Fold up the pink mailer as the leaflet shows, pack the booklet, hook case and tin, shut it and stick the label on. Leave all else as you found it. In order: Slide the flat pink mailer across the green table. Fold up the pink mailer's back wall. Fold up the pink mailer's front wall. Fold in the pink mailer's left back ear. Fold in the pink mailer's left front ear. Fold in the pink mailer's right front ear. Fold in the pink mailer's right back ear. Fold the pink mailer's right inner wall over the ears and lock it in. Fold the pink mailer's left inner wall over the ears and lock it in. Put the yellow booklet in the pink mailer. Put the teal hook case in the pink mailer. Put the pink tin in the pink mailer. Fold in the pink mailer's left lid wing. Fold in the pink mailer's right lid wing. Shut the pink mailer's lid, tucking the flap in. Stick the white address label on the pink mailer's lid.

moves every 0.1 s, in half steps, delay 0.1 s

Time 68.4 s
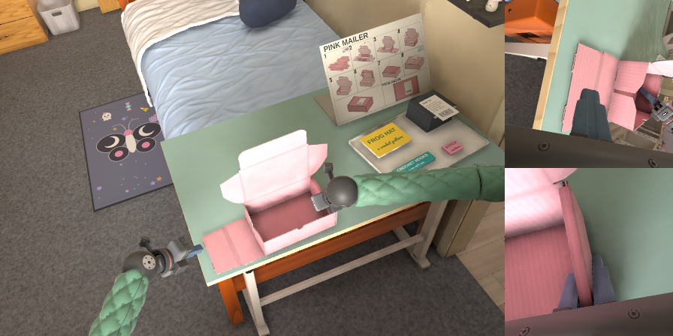C549 R526778454480585548592500539010e663722416 L433769410555559558559422524000e396712255

L488508494502502489500
hold
L504502499
hold
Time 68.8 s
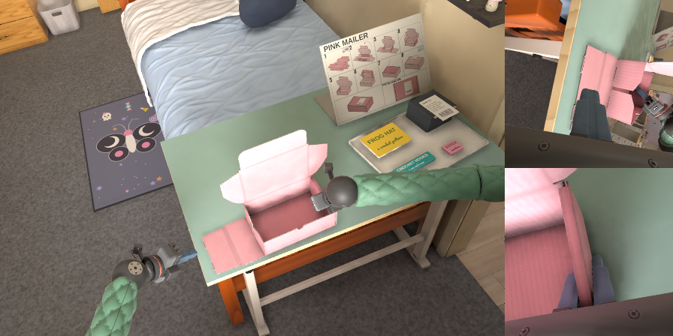C549 R526778454480585548592500539010e663722416 L430770409561554558553418522000e397716253

hold
hold
L503502501
hold
L503502501
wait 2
R501512504505502507490
R501500504504502512500
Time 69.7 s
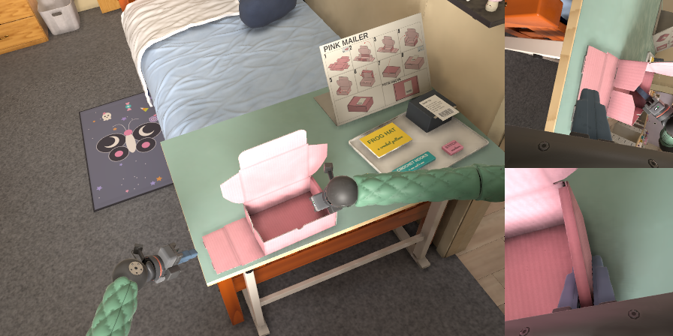C549 R526778454480585548592500539010e663722416 L430771409560554558553418522000e397716253

R501498504501502516500
R504496502498500518500 L507498500
R507498500496500519500 L535496508
R507498500496500515500 L564498519
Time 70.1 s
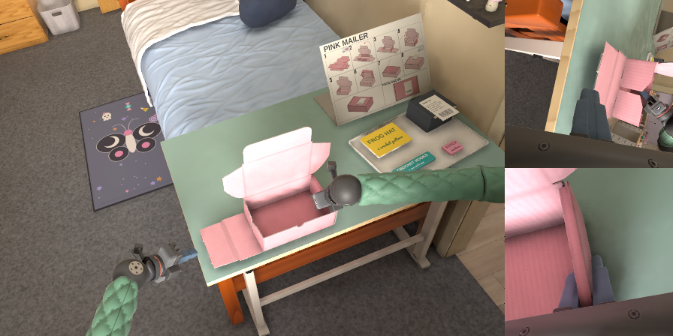C549 R526777455473584547592509538009e666724415 L430771410561554558553418522000e397716253

L577498527e507508542
L575500528
R499502498502500496500 L560506524501498502500
R495502493506500491500 L553514517500498500510
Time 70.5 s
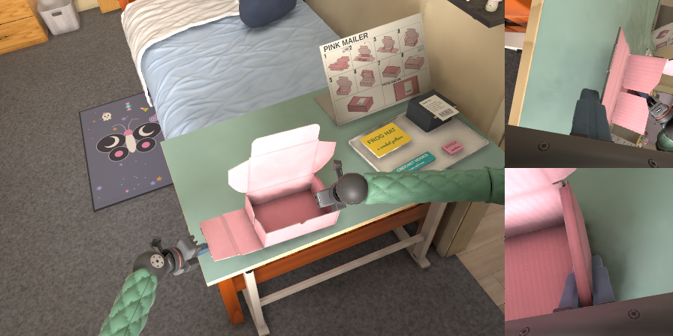C549 R527777455468583545592514538009e670725413 L443770415560554558553418522000e398717259

R490502492506500491500e471494510 L541504513500498500506
R491504494504500492500e472494509 L527486511500500500514
R502506499505500489500 L516472506
R503506498506500491500 L519470506501500502527
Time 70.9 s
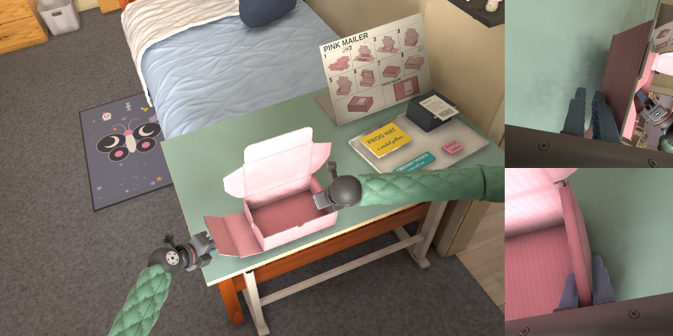C549 R526777455475584548592506538009e665723415 L451771417560554559553418523010e398718262

L525472507
L530474511500500500518
L539478514e503496532
L549480518e504496534
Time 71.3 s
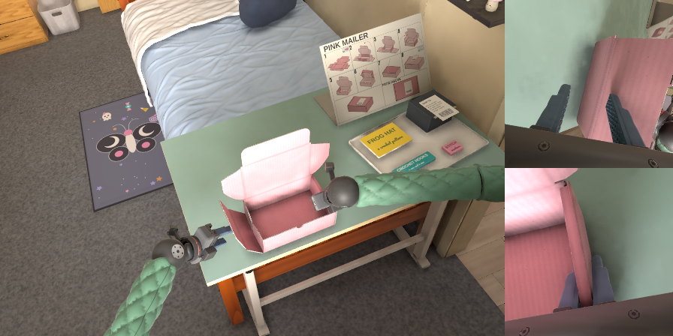C549 R526777454478584549592502538009e664722416 L456764420559555559553418522050e398716265

L554484521e508502540
L559486522e510504546
L552486520
L542488515500500500505
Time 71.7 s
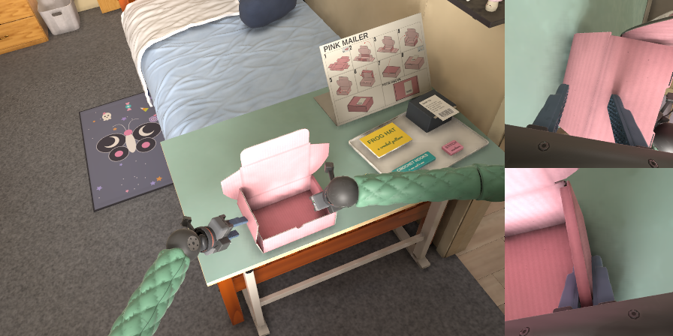C549 R526777454479584549592501538009e663722416 L466760424559555559553418522050e399715271

L531494513499498503500
L529502514500496507511
L526514513499494516500
L521520512497492524500
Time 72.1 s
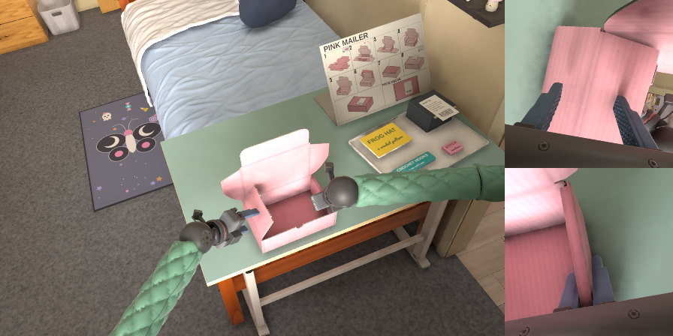C549 R526777454479584549593501538009e663722416 L473759428557556560555419523065e400714277

L512522511495492532500
L510520510493492536492
L508518509493492539500
L506518508491494540487
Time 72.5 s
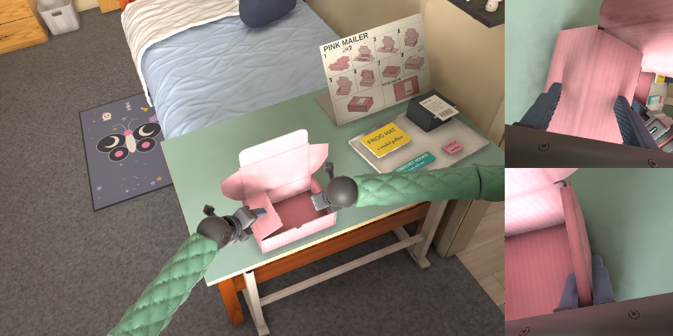C549 R526777455480585549593500537009e663722416 L476763430541568561569433529064e400710284

L503518508491494540500e514484556
L502516506492494542493e517488556
L499516506492496542500e520492557
L499516506492498537494
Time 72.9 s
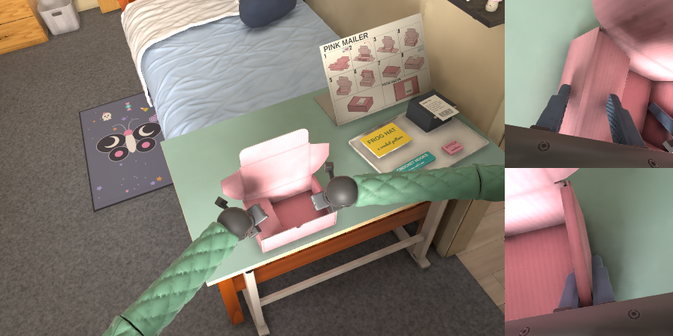C549 R527778455481585549593500537009e663722416 L476766432515580558584458536045e402707293

L498522504493498536500
L498526504495498535497
L497532502496498529500
R498502497 L498536501495500525500
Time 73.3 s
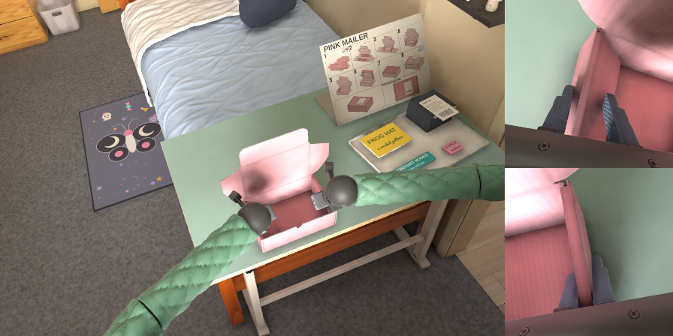C549 R527778455481585549593500537009e662722416 L475768433495584554590481539037e406706302

L498538501495500521497
L499534498495500513500e518506529
L501524497496500508500
L501512497498500504486
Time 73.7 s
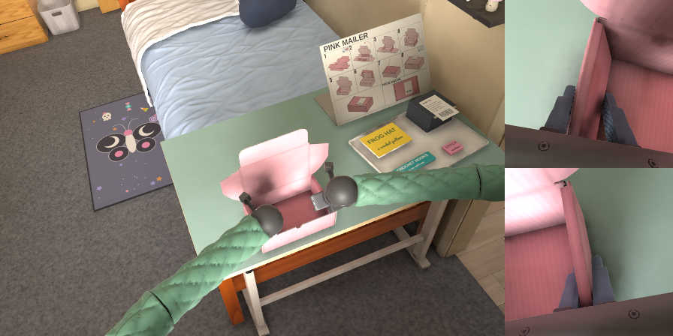C549 R526778455480585549593500537009e663722416 L475775433479584551592499539034e409707308

L497506495
L494504495500498500490
L491504494498498501490
L491506494497500502490
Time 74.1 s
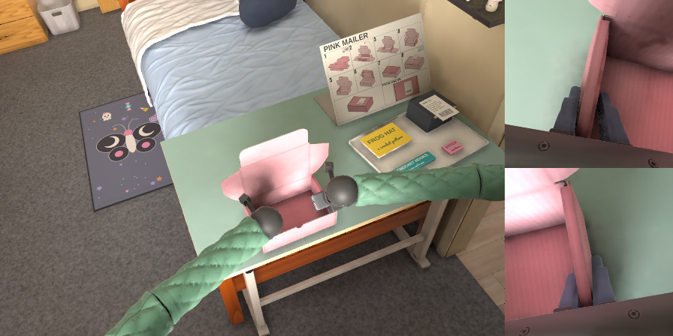C549 R527778455480585549593500538009e663722416 L474776433479583551592499539021e409707307

L492506496497500502491
L498506497499498503493
L499506498499498503494
L502506499498498501495
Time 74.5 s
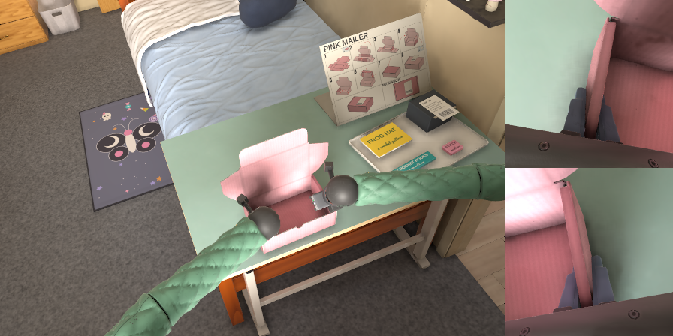C549 R527778455480585549593500538009e663722416 L472776432479584551592499539009e408707306

hold
hold
L502516499500498500509
L502524499
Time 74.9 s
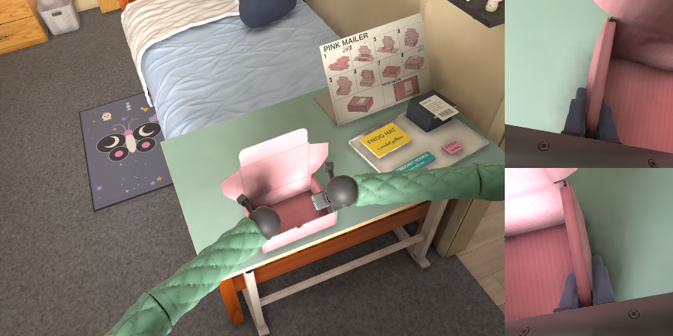C549 R527778455480585549593500538009e663722416 L472776432479584550592500539009e408707306

L502534499
L502536499
L500532500501500502509
L500530500
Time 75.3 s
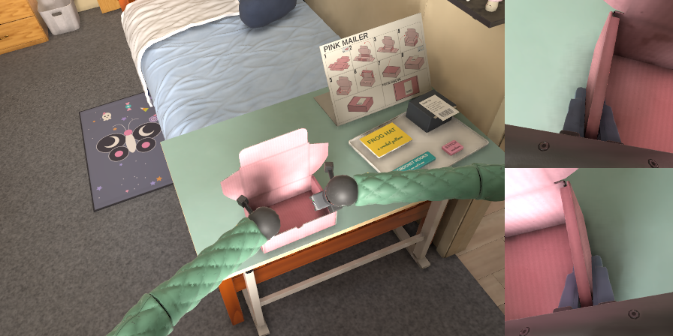C549 R527778455480585548593500538009e663722416 L472778432480585548592500539010e409708307

hold
hold
hold
R494496499507496503518 L498510501508498504517e502504503
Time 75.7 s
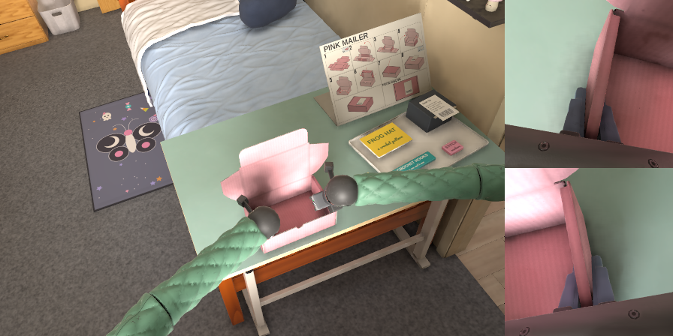C549 R527778455481585548593500537009e662722416 L472778432480586548592500539010e409708307

R493488500 L500492500
R499464491 L503466493
R509438482505498504540 L506440484
R526412477502500503540e523462509 L506418474e486464490
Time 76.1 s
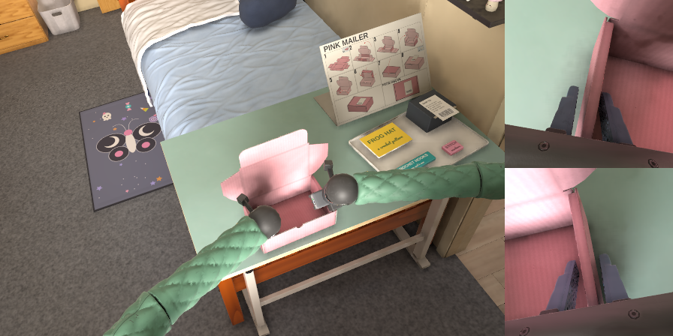C549 R526773454479584549592500539037e663721417 L473773431479584549592500539027e408706307

R545404484498506501540e533454509 L504420471501498497540e487464487
R572416506489526502540e543462502 L492440478494490485540e488474486
R597438528480544506522e552474494 L480464485488482472522
R605462547476552507500e551486489 L476480490484476463500
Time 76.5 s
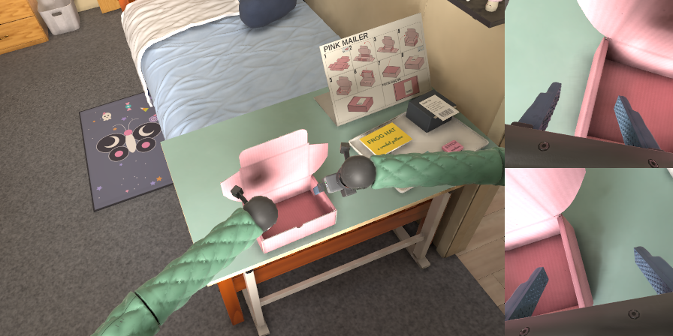C549 R538754453483586548596504527110e671713418 L472758426482587547589494544070e404699302

R602476563476556507500e542488491 L473486492483472458500
R589490577476556507500 L468492493482470456500
R578496589476558507500 L465494492481470455500
R570502595476558507500 L465494492481472455500
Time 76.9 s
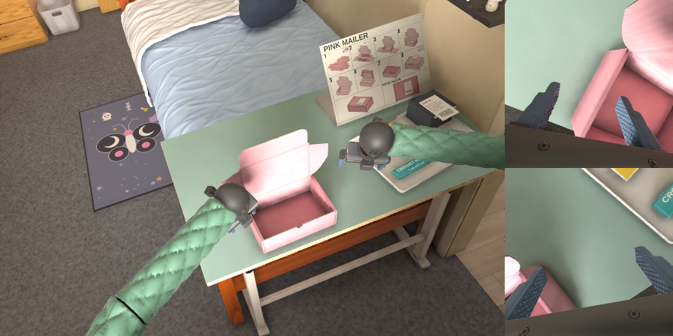C549 R558749468495593536598511485110e682710415 L465755425503594533573476564070e402698297

R565504598477560509500e485498506 L465492492484472455500
R564504597477558509500 L465494492483472458500
R566504600476558507500 L464492491482470456500
R563508592476556507500 L467494491482470456500
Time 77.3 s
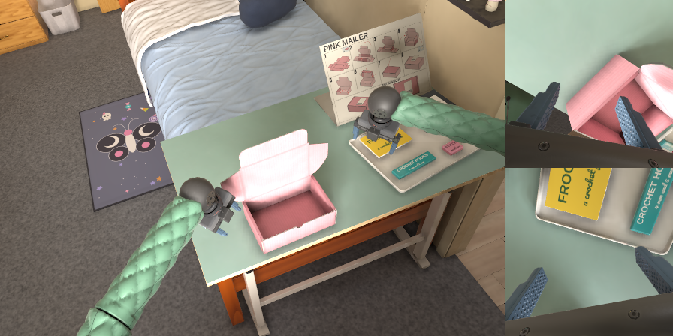C549 R572750489501598518581510442110e681710416 L458754423528593524547465581070e400701291

R560514587478556508500 L465496492482472456500
R554532582485542506500 L469494497485472457500
R551550574489528502500e456504511 L471492500484472455500e503518498
R539556556494518502500e460508508 L470490513482472456500
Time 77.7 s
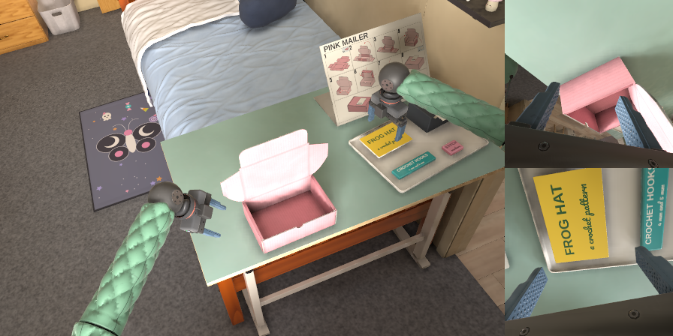C549 R583753506501600503557502418110e675711417 L451752422549584521521465591070e400705286

R527548540498510501500e466508507 L469486529482470456500
R515530519500504500500 L475484551482470456500
R505510504 L480480570484470455500
L484478579485472457500
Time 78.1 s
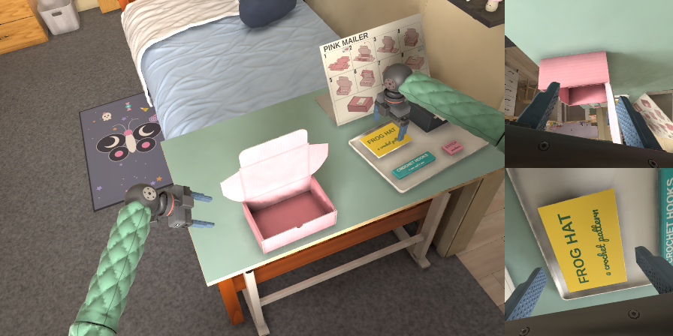C549 R589763516500600499549499413110e671712418 L444749431572565525486478597070e401709289

L483478582483472458500
L487482570485476464500
L491486554490480471500
L496492529494488485500
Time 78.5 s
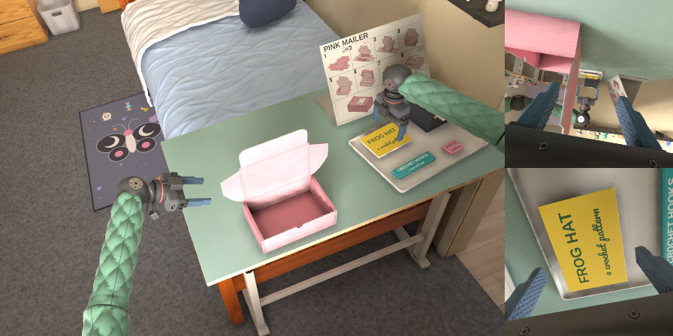C549 R589763516500600500549500413110e671712418 L440744447583546533464497593070e408715301

Le513500525
hold
hold
hold
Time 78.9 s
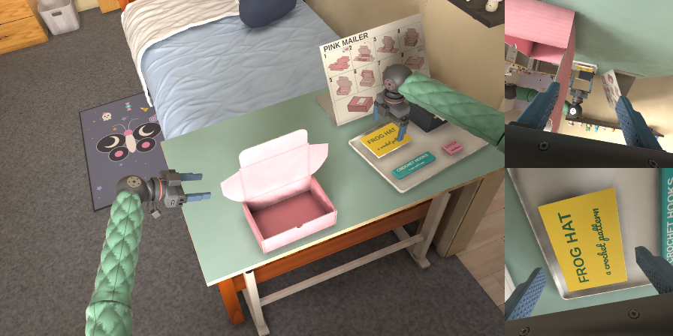C549 R589763516500600500549500413110e671712418 L439744450583543535461500592070e410715304

hold
R502502499
R503502501 L501500497
hold
hold
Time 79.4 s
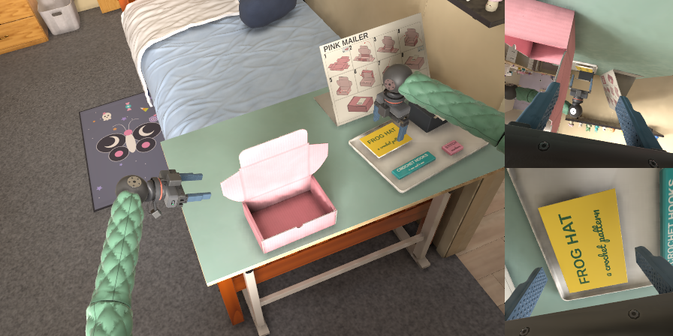C549 R589763516500600500549500413110e671712418 L439744450583543535461500592070e410716304

hold
R501520497
R499542496
R499550496
R501544497
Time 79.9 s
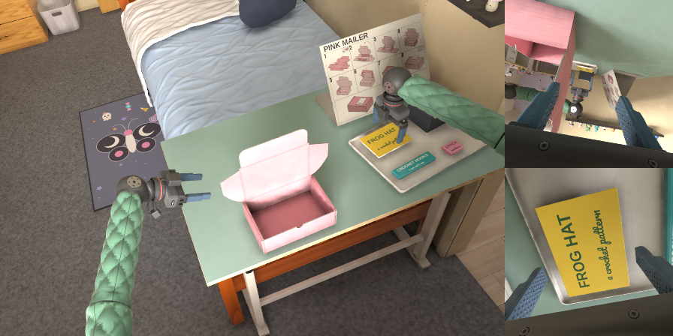C549 R589767516500600500549500413110e670714417 L439744450583543535461500592070e410716304

R502538499 L501500497
R502534499
R502520499
R501508497
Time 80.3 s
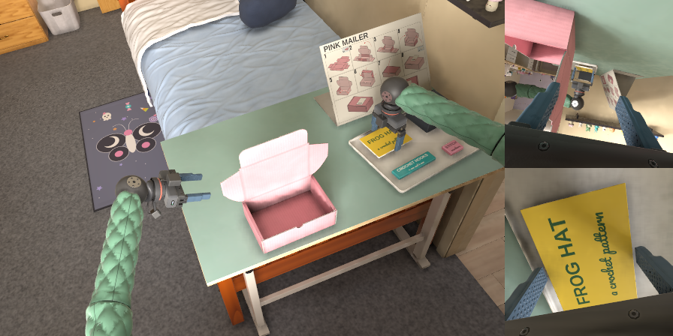C549 R589776516500600500549500413110e669717417 L439744450583543535461500592070e410716304

hold
R501500497501500502486
hold
R503500498500500500500
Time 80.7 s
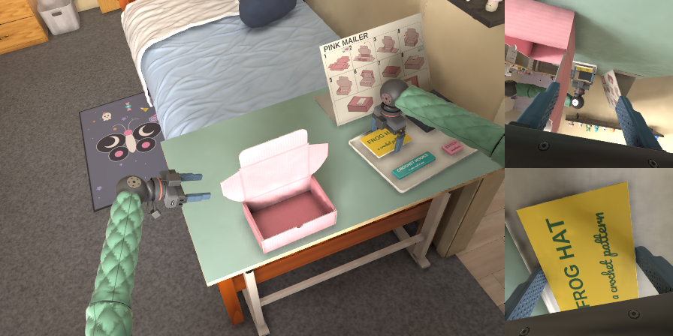C549 R589777516500600500549500413110e669718416 L439744450583543535461500592070e410716304

hold
hold
hold
R502472499
R501438497e489472512
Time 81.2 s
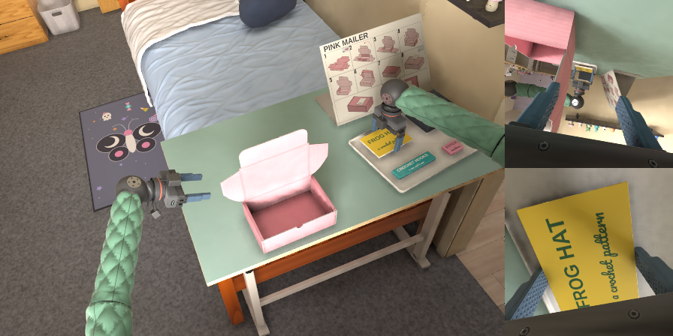C549 R589777516500600500549500413104e669718416 L439744450583543535461500592070e410716304

R499404496e494458516
R495396486e495462513
R477404455500502500500e502476506
R458430425500504500500e506488501
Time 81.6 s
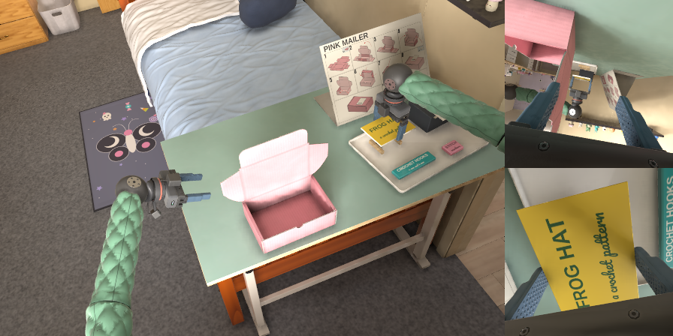C549 R589759515500600500549500413104e672711418 L439744450583543535461500592070e410716304

R448464403500506500500e505508497
R441490393498506501500e499520496
R436502386497506499500e494524495
R438502389497506499500e488522496
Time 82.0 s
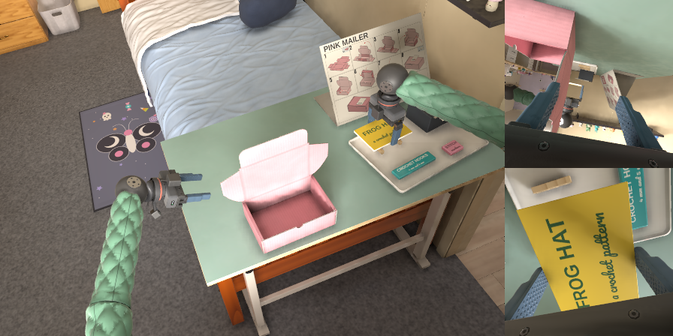C549 R578750496500600501546501411104e676711416 L439744450583543535461500592070e410716304

R438504385498506501500
R437504388498506501500
R430506391498506501500
R420508397498506501500e450524505
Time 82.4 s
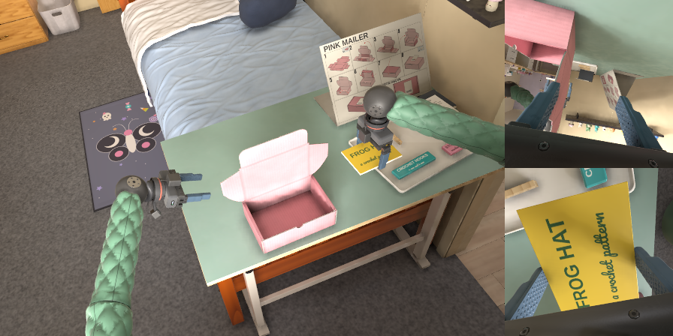C549 R565750472500600501542501409104e676716415 L439744450583543535461500592070e410716304

R409510417
R394514434
R387516449
R380518456500500500500e384514512
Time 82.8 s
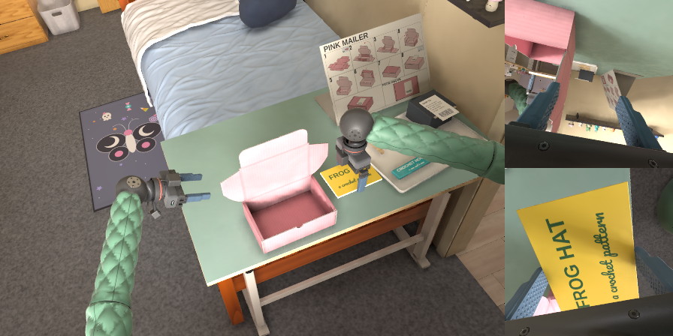C549 R548751456499600500540500408104e663721416 L439744450583543535461500592070e410716304

R383518461e385508509
R383516461e385510502
R393514464501502502500e391508497
R405514468e402504495
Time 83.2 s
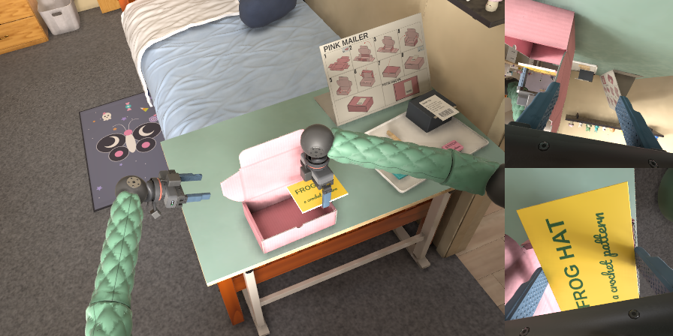C549 R519755446500600500539500408104e640724418 L439744450583543535461500592070e410716304

R430510476
R451508482
R476504490
hold
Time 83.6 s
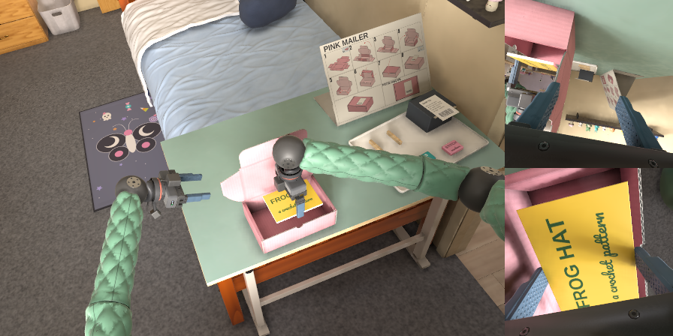C549 R503757441500600500539500408104e625725416 L439744450583543535461500592070e410716304

hold
hold
hold
hold
hold
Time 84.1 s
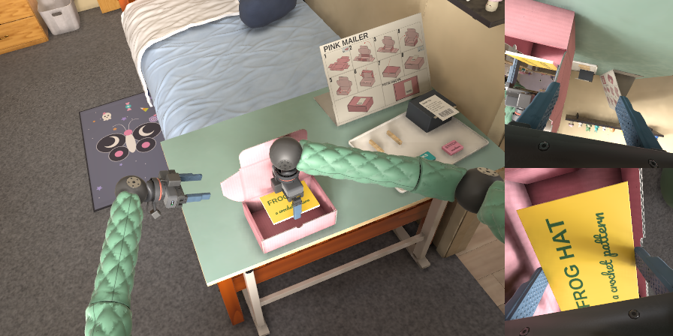C549 R501758440499600500539500408104e623725416 L439744450583543535461500592070e410716304

R506500498
hold
hold
hold
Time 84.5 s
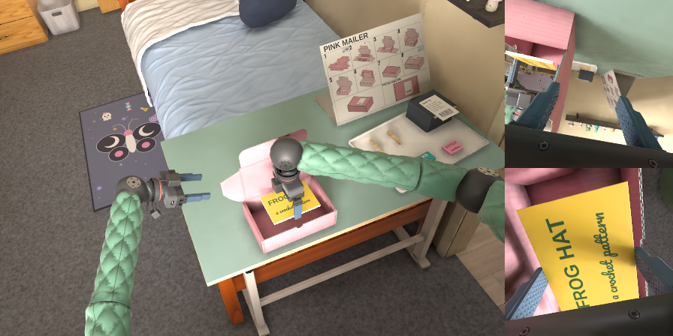C549 R501758440499600500539500408104e624725416 L439744450583543535461500592070e410716304

R499522503
R498544504
R501556502
R503556501e492518491
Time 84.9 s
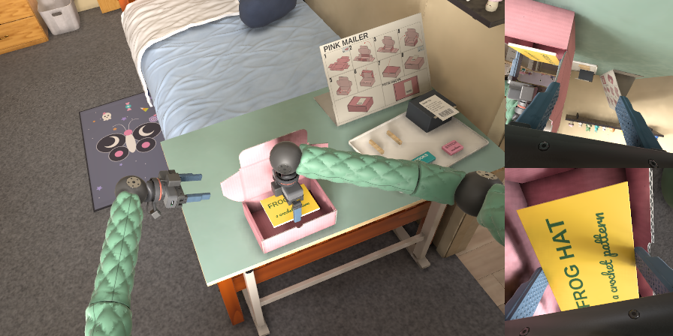C549 R501764441500600500539500408104e623728415 L439744450583543535461500592070e410716304

R503558501500500500500e492516491
R502558499
R503550498
R502538499500500500510
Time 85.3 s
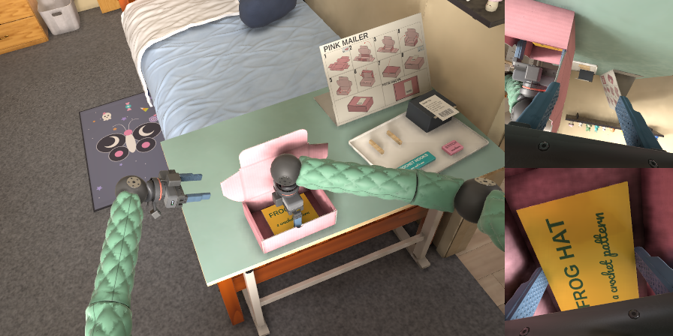C549 R501776441500600500539500408104e624732413 L439744450583543535461500592070e410715304

R502524499500500500500
hold
hold
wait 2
R503470498
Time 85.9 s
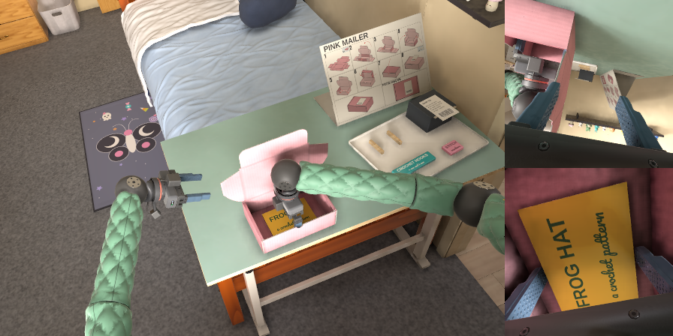C549 R501781441500600500539500408110e624734412 L439744450583543535461500592070e410715304

R504436499
R508402502e495456521
R519390504500500500460e503448525
R555402516500498500460e535456522
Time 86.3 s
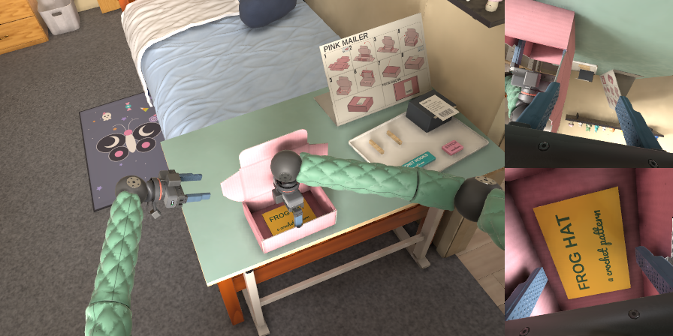C549 R501771441500600500539500408110e624730415 L439744450583543535461500592070e410716304

R594428527500498500460e570470517
R619462535500498500469e593484509
R626480539e599490502
R631488539499498498500e603490497
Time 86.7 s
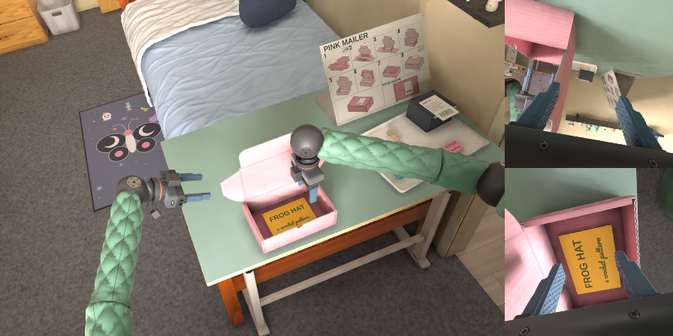C549 R515753445500600501540501408062e639723418 L439744450583543535461500592070e410716304

R632490540e605488493
R629492543500498500500e600486490
R627498546500496500500e595486486
R629502554500496500500e591484484
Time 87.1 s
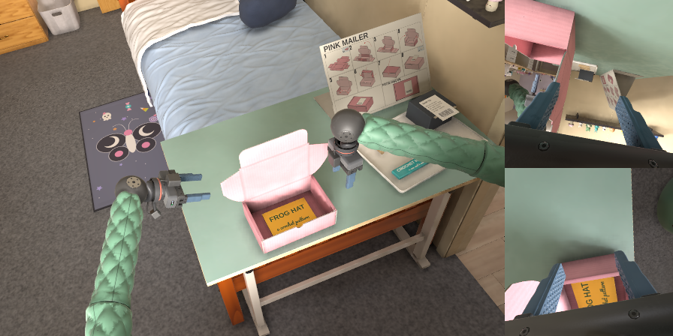C549 R542750454500600500541500409062e663720417 L439744450583543535461500592070e410716304

R622506557498494501500e580484482
R624510560499494498500e576484479
R621512560499494498500e567482481
R622514561500494500500
